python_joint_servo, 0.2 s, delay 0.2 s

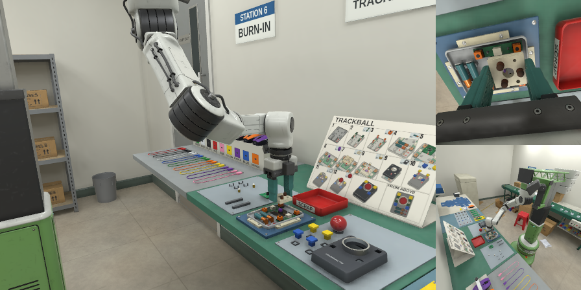R joints 101 58 -125 121 45 -82 123, 619 -201 65, 0 0 -100, 100 1 0, 50. Torso joints 578. Base. Camera 15 -918 440, 47 86 -22, 87 -49 -5
arm.servo_j([1.767, 1.015, -2.178, 2.118, 0.783, -1.432, 2.147])
arm.gripper.move(0.050)
torso.move(0.578)
base.move(0.000, 0.000, 0.000)

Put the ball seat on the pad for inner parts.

arm.servo_j([1.524, 0.934, -2.061, 2.065, 0.792, -1.520, 2.286])
arm.gripper.move(0.044)
